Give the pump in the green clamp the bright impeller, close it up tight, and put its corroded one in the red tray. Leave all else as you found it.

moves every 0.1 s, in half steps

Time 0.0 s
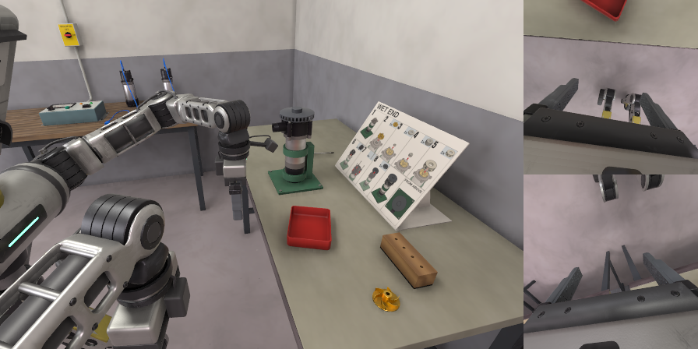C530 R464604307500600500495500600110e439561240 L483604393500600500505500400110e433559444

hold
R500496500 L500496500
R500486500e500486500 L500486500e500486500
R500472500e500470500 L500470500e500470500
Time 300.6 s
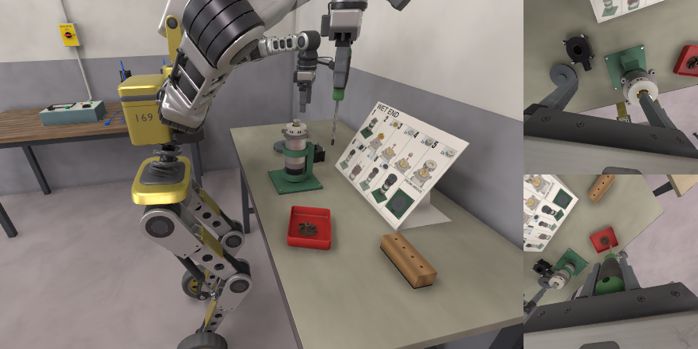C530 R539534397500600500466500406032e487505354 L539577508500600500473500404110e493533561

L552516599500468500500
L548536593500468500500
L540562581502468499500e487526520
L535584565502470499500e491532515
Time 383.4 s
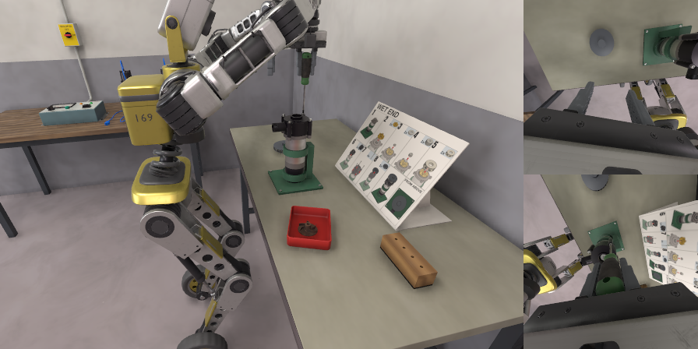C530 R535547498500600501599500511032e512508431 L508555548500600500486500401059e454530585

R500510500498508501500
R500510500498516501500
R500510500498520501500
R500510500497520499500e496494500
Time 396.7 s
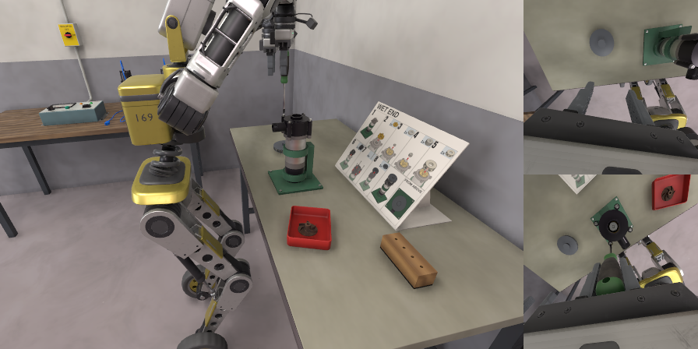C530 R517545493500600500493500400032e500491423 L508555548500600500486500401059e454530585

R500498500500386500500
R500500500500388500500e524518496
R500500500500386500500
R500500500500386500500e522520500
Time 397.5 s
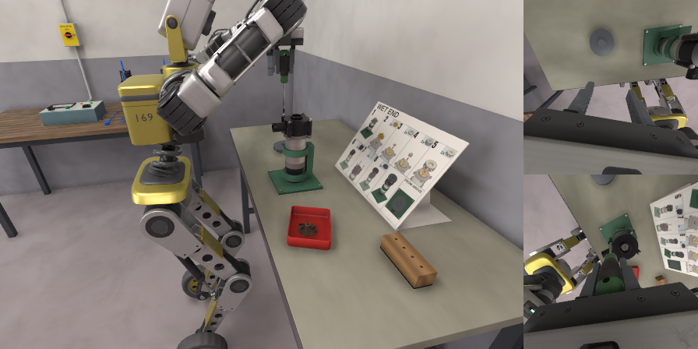C530 R517545493500600500600500508032e511502422 L508555548500600500486500401059e454530585

R500500500500386500500e515520505
R500500500500386500500
R500498500500386500500
R500500500500386500500
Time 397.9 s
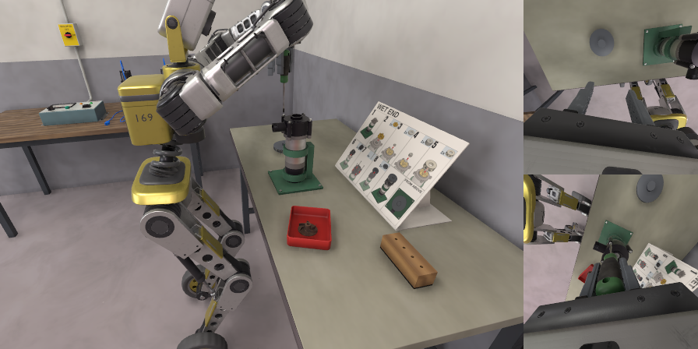C530 R517545493500600501558499581032e514507423 L508555548500600500486500401059e454530585

R500500500497386499500e506512506
R498500501497386499500e499500503
R498498501500388500500e498498501
R500500500500394500500e499498498
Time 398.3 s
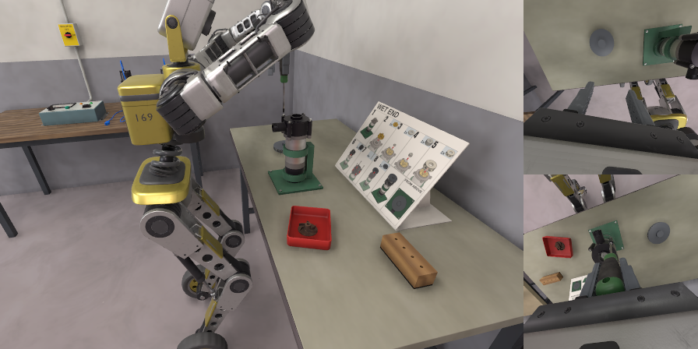C530 R517545494500600500476500597032e515508424 L508555548500600500486500401059e454530585

R500500500500434500500
R500500500500478500500
R500500500
R500500500500500500500
R500502500
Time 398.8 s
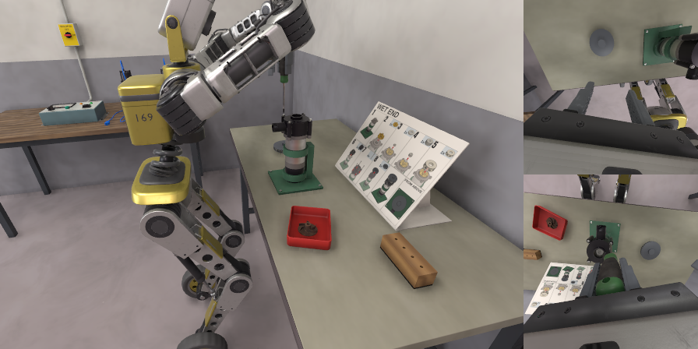C530 R517545494500600500449500586032e515508424 L508555548500600500486500401059e454530585

R501512502
R501522502500508500500
R500518500500546500500
R500510500500590500500e490482495
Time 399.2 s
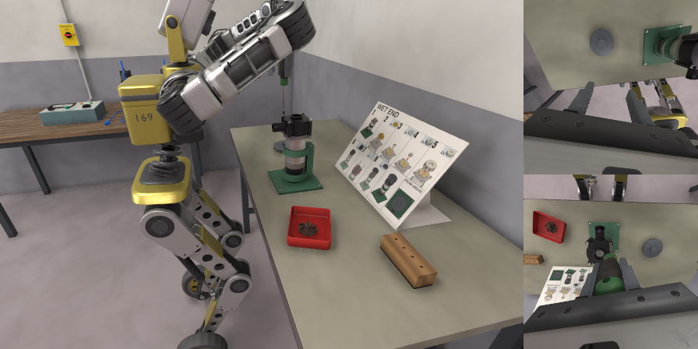C530 R517547494501600501462500593032e516509423 L508555548500600500486500401059e454530585

R500510500500610500500e485476495
R500510500501614502500e485478495
R500510500501616502500e485478495
R500510500501616502500e484478498
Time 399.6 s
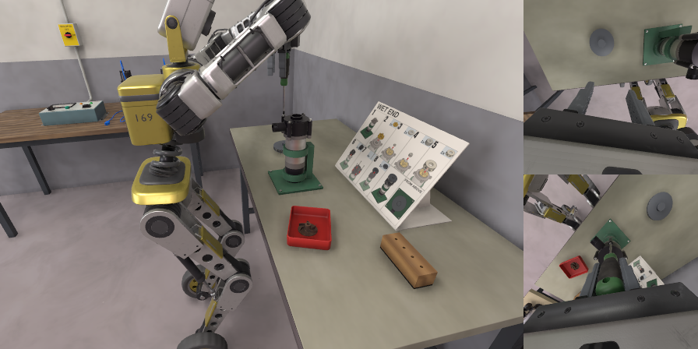C530 R518547494501600501544499590032e512503422 L508555548500600500486500401059e454530585

R500510500500614500500e481476500
R498510501500614500500e479476501
R500510500500616500500e478476502
R501510502500616500500e475476502
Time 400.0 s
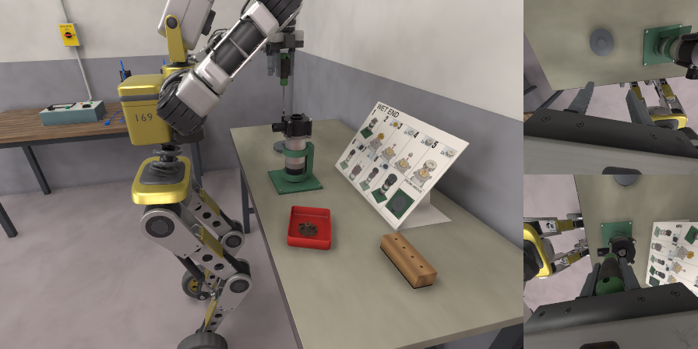C530 R517547493501600500597499525032e507497422 L508555548500600500486500401059e454530585

R501510502500614500500e474476505
R499510503500614500500e471476507
R500510500500616500500e468476506
R500510500500616500500e468476509
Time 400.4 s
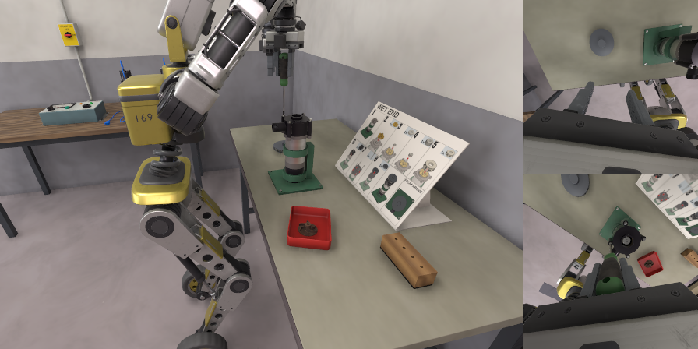C530 R517547493500600500582500442032e501492423 L508555548500600500486500401059e454530585

R501510502500614500500e467476512
R499510503499614498500e464478514
R499510503499616498500e461480518
R501510502500616500500e474488512
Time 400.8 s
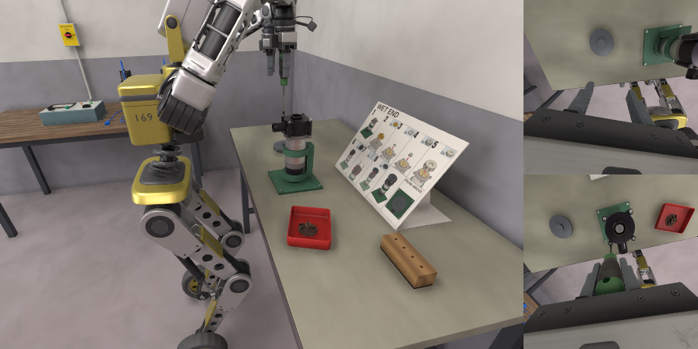C530 R517547494500600500509500400032e493487426 L508555548500600500486500401059e454530585

R501510502500614500500e492496505
R500510500500614500500e501500502
R500510500500616500500e501502502
R500508500500608500500e498500504
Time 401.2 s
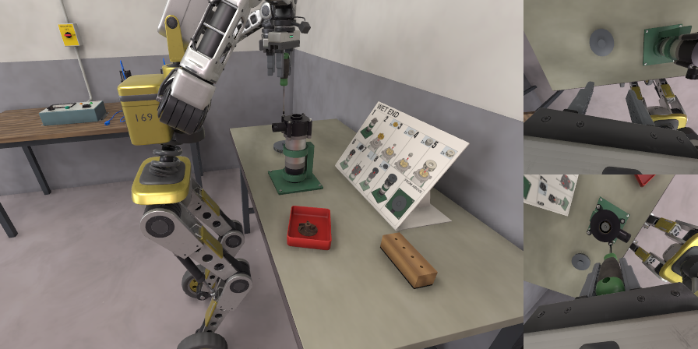C530 R517547494501600501431501428032e492486426 L508555548500600500486500401059e454530585

R501498502498568501500
R500488500498516501500
R500486500500456500500
R499492498500410500500
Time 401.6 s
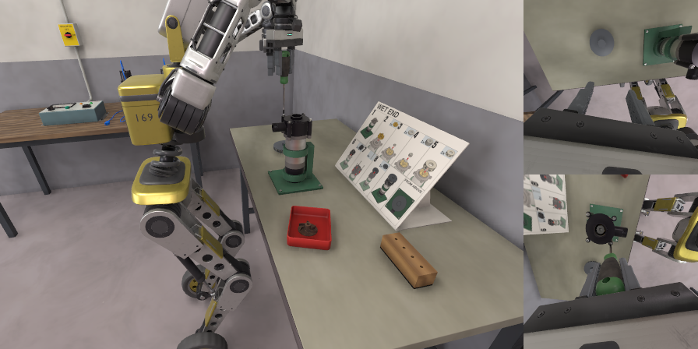C530 R517545494500600500421500439032e492487426 L508555548500600500486500401059e454530585

R502498499500390500500
R500498500500388500500
R500500500500388500500
R500500500500386500500e529520493
